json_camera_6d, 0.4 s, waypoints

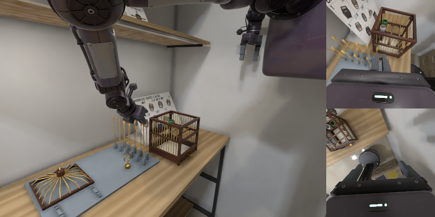R 461 -270 868, -4 96 27, 86 -11 50, 110. L -90 56 716, 33 46 82, 89 14 -44, 7. Base. Camera 487, 4 -96 -27
{"right": {"position": [0.461, -0.270, 0.868], "rotation": [-0.505, -0.249, 0.826, 0.862, -0.106, 0.495], "gripper": 0.110}, "left": {"position": [-0.090, 0.056, 0.716], "rotation": [0.321, -0.877, 0.358, 0.886, 0.144, -0.440], "gripper": 0.007}, "base": [0.000, 0.000, 0.000]}

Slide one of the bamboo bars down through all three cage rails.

{"right": {"position": [0.461, -0.270, 0.867], "rotation": [-0.505, -0.250, 0.826, 0.862, -0.105, 0.495], "gripper": 0.110}, "left": {"position": [0.001, -0.071, 0.687], "rotation": [0.260, -0.884, 0.387, 0.929, 0.121, -0.350], "gripper": 0.007}, "base": [0.000, 0.000, 0.000]}
